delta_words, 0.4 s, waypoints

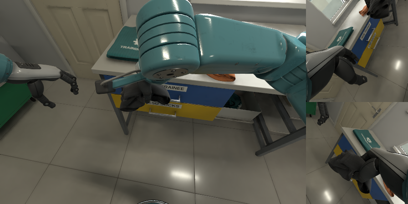R -19 272 238, 0 100 -2, -19 2 98, 8, tips 16 30 125, 21 53 125, 4 53 126. L -283 305 258, 0 100 -1, -62 -1 -78, 57, tips 15 -11 125, 21 -83 125, 4 -83 125. Base. Head 0 52. Camera 1166, 0 79 62, 100 0 0

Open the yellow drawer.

R down 13 near 2 tipaway 0 close 8t501521493i499488495m500494497 L down 13 near 2 tipaway 1 open 1t500500500i500500500m500500500
